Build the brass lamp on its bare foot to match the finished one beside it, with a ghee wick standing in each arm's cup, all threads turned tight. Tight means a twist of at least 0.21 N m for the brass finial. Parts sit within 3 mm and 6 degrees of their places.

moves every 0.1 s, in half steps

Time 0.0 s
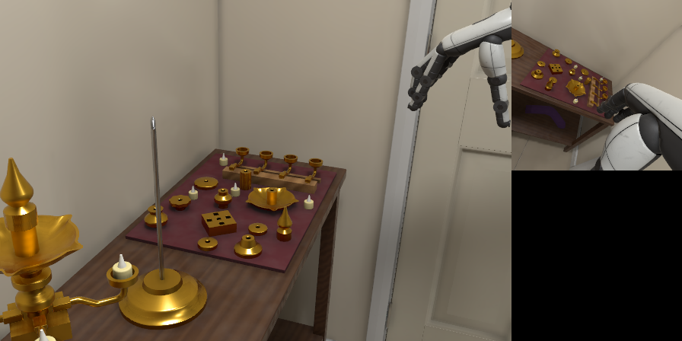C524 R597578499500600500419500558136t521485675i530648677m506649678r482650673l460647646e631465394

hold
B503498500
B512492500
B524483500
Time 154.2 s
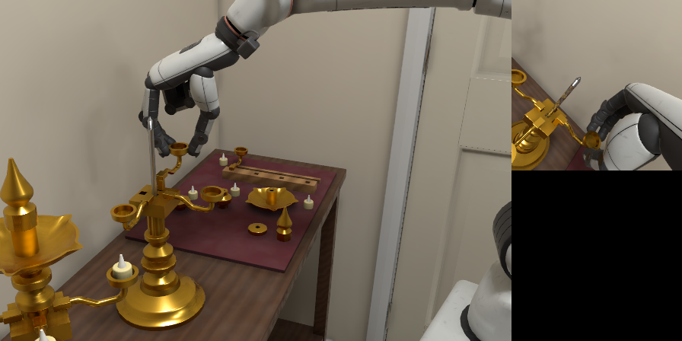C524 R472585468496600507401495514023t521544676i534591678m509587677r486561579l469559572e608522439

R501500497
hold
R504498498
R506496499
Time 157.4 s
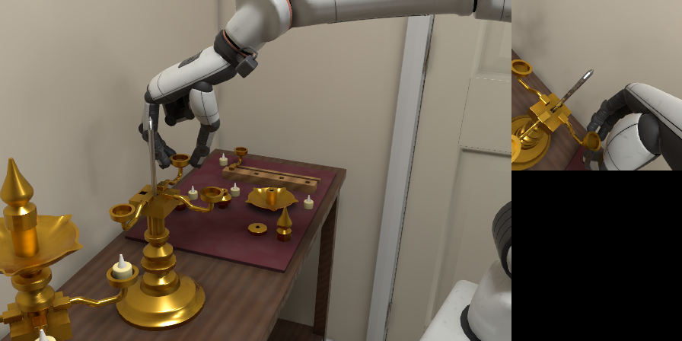C524 R472590468497599511401495514028t521541677i534592679m509589678r486561579l469559572e608522439

Rt501498500i500503500m500503500
Rt501496500i500504500m500506500r500498505l501498504
Ri500502500l500498505
Rm500503500r500497510l501497508
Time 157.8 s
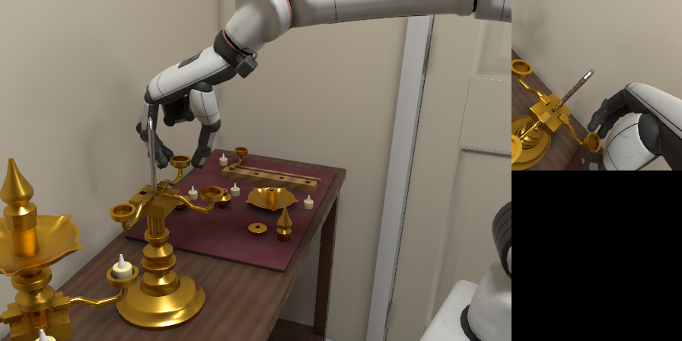C524 R472590468497599511401495514036t521538677i534596679m509595678r486559583l469557575e608522439

Rl501498506
R503500501498502501500r500500505l500500504
R506502499496508500500r500500503l500500502
R513502495495514498500r500500503l501500503
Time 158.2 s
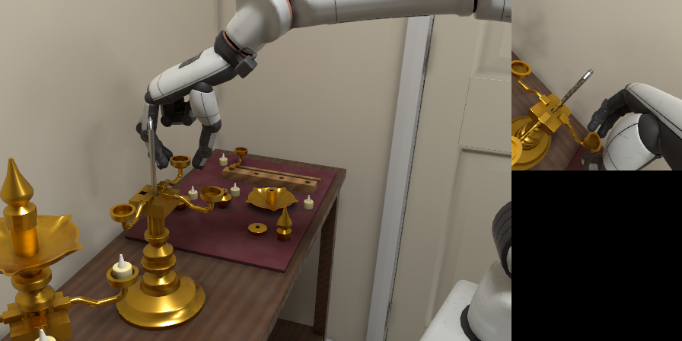C524 R472590468497599510401495516037t522537677i534596679m509595678r486558590l469556581e608522439

R519502492493518499500t500501500l501500502
R521502489492522498500r500499502l501500502
R526500486490526499500
R528498480490528499500
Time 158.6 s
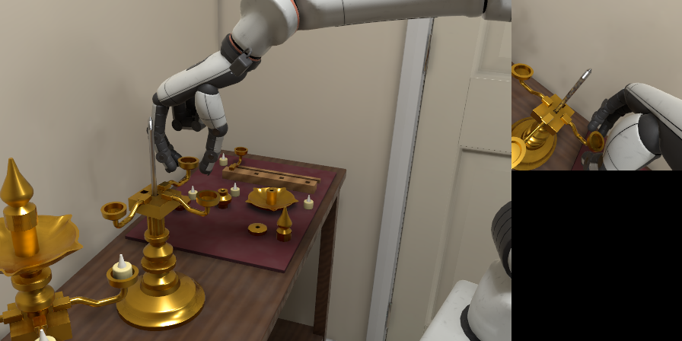C524 R477591465499600504405498533036t522538677i534596679m509595678r486557593l470556584e611522438

R529498478493528499500
R527498474496528497500
R526498472499530498500
R522498470499530498500
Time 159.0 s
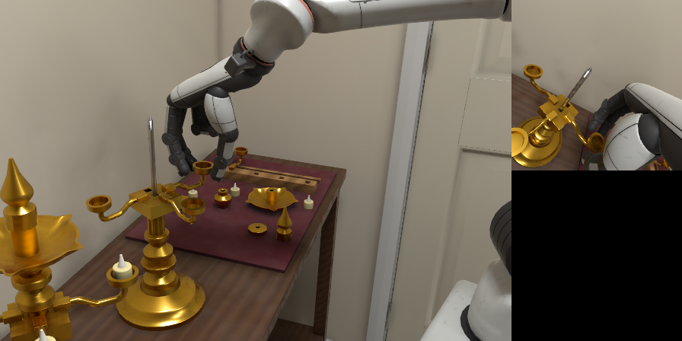C524 R482591459499600500415500553036t522538677i534596679m509596678r486557593l470556584e616522438

R520498466499530498500
R518500465501528497500
R513500466502528499500
R510500465502530499500
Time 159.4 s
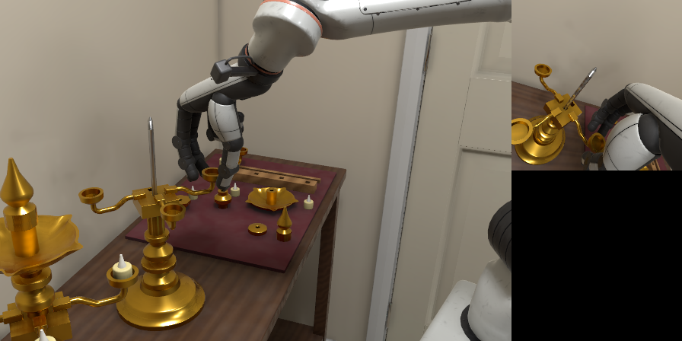C524 R486591452499600500429499570036t522538677i534596679m509596678r486557593l470556584e616522438

R508500464499530498500
R504500461498528496500
R501500463498528496500
R498502462499528498500
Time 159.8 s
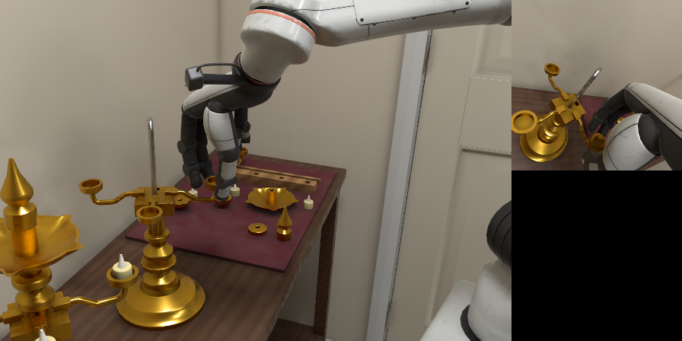C524 R487591444499600500447499585036t522538677i534596679m509596678r486557593l470556584e610522437

R496502463499528498500
R493500467499526498500
R492500473499522498500
R493500479499516498500
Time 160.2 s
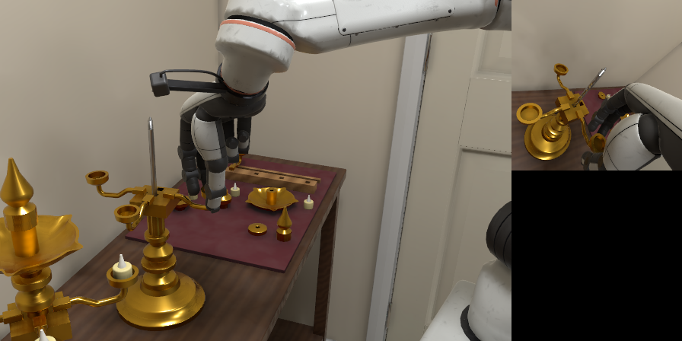C524 R485591437499600500464499593036t522538677i534596679m509596678r486557593l470556584e602523435

R494500485499512498500
R499500494499508498500
R504500503
hold
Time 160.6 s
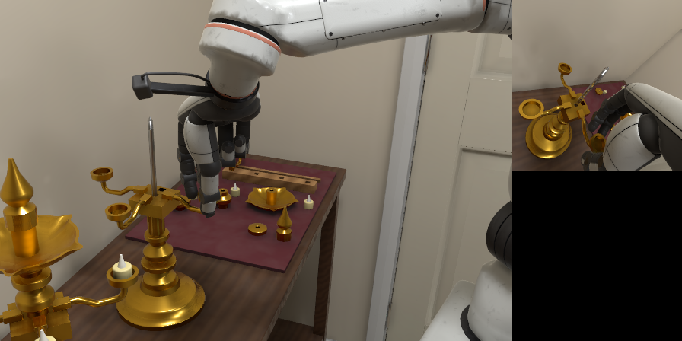C524 R485591435499600500471500596036t522538677i534596679m509596678r486557593l470556584e598523434

R503498505
hold
hold
hold
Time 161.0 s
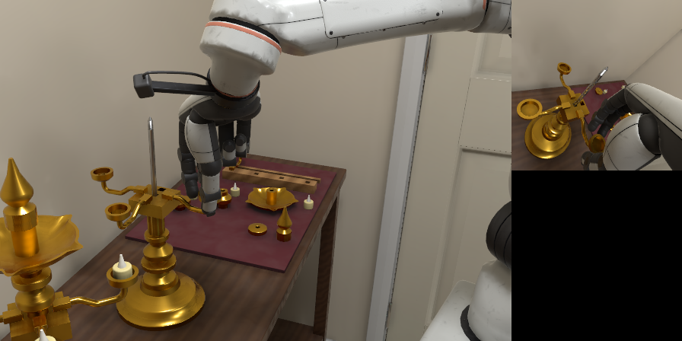C524 R485591436500600500470500596036t522538677i534596679m509595678r486557593l470556584e598523434

R503472501
R503444501
R501420502500494500500
R501416511500490500500
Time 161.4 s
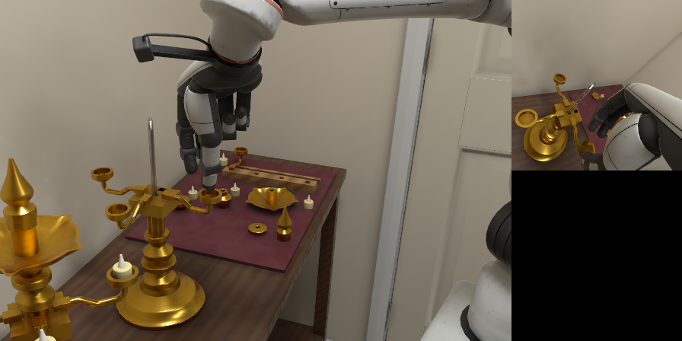C524 R485578436499600500468500595036t522538677i534596679m509595678r486557593l470556584e599523434

R507452546500486500500
R512496585500482500500
R512524601500482500500
R512532605500482500500
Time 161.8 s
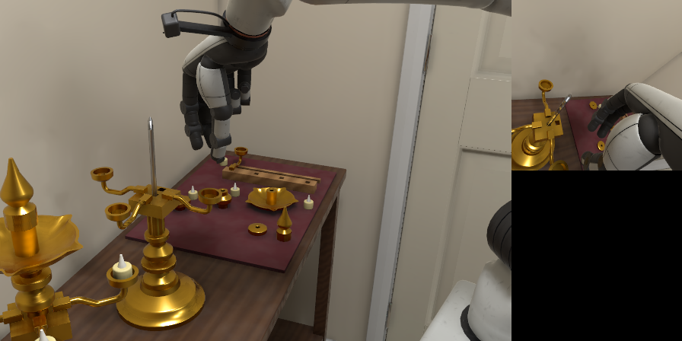C524 R486578453500600500456500590036t522538677i534595679m509595678r486557593l470556584e606522437

R513534602501482502500
R513534604501484502500
R513536604501484502500
R513536604502484504500
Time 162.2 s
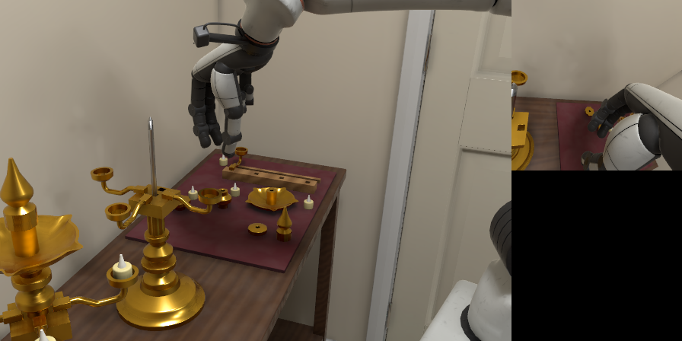C524 R488586475501600499444501583036t522538677i534595679m509595678r486557593l470556584e612522438

R513534604502484504500
R513536604502484504500
R512536602503484501500
R513536604503484501500
